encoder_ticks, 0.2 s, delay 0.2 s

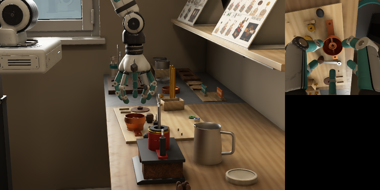R joints 1 22 131 0 26 -127, 446 -6 125, 0 0 -100, -59 81 0, 77, tips 0 -47 147, 44 -15 146, 27 38 146, -27 38 147, -44 -14 147. Torso joints 761. Base. Camera 471 -1559 488, 0 97 -22, 100 0 -1
2059,2298,3543,2046,2348,604,77,0,-47,147,44,-15,146,27,38,146,-27,38,147,-44,-14,147,761,0,0,2048

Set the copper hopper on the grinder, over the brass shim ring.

2057,2304,3544,2050,2341,604,77,0,-46,146,45,-15,147,27,38,146,-28,38,146,-45,-14,147,761,0,0,2048
